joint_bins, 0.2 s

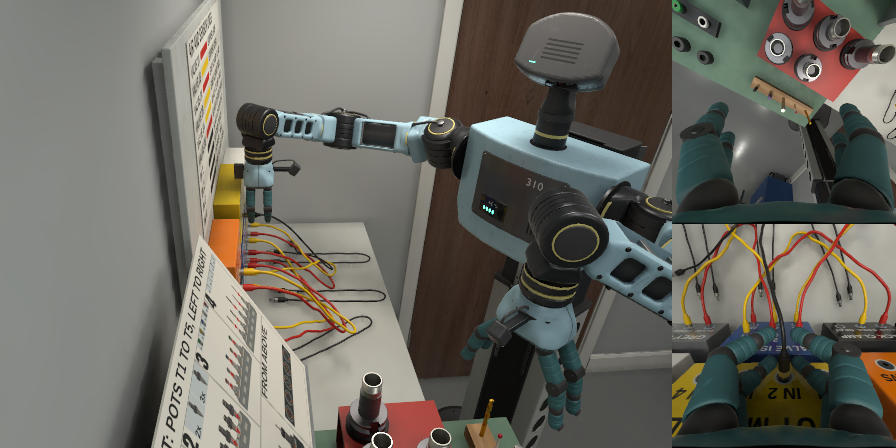R joints 64 71 -48 95 83 -108 -41, 462 -418 1086, 0 -1 -100, 49 87 0, 14, tips 19 -16 131, 19 14 130, -19 16 131, -19 -16 130. L joints 91 53 -65 96 -86 116 -46, 472 270 1175, 0 0 -100, 0 -100 0, 112, tips 19 66 131, 19 -66 131, -19 -66 131, -19 66 131. Torso joints 759. Base. Camera 952 484 1646, -54 -68 -49, -80 60 5

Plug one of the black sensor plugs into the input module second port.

127 130 129 131 129 130 129 65 128 127 128 128 128 128 128 129 128 128 127 128 128 129 128 130 129 128 129 255 128 128 128 128 128 128 128 128 128 128 128 128 128 128 128 128
